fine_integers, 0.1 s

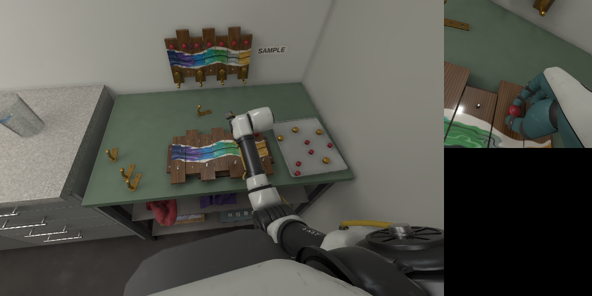R 562 -240 54, 5 13 -99, 93 -38 0, 6, tips 16 32 125, 16 62 125, 6 44 66, -10 42 59, -21 40 54. Base. Head -14 54. Camera 63 -20 685, 57 -14 -81, -24 -97 0
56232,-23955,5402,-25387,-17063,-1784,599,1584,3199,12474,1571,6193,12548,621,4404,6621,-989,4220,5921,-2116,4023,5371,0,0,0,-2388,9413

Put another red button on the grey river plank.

56223,-24031,5024,-25393,-17062,-1782,0,1640,3752,12325,1643,5623,12405,614,4411,6580,-998,4227,5915,-2076,4019,5383,-9,-2,-4,-2409,9413
